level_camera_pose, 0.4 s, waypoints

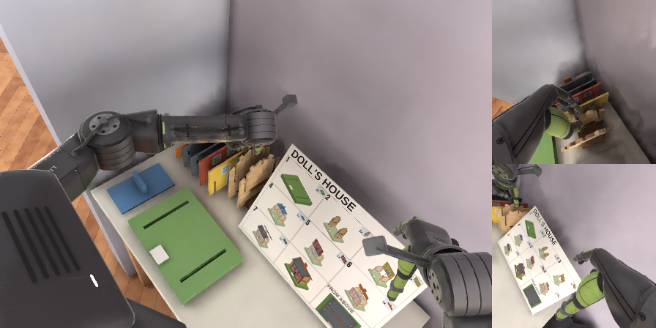R 304 607 245, 0 100 0, 36 0 93, 96, tips 15 -12 123, 23 106 124, 6 106 125, -10 40 66, -21 39 60. L 74 786 619, 29 95 7, 64 -14 -76, 18, tips 15 -30 125, 24 -63 126, 6 -63 126, -10 -40 66, -21 -39 59. Base. Camera 1744, 6 81 58, 100 -7 0
R576652311500600500536500593096t500500500i500500500m500500500r500500500l500500500 L518696405529595507564486424018t500500500i500500500m500500500r500500500l500500500 B500500500

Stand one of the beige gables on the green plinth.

Rr500500501 L518704405530595507564486424000t500490499i500512499m500510499l501500500
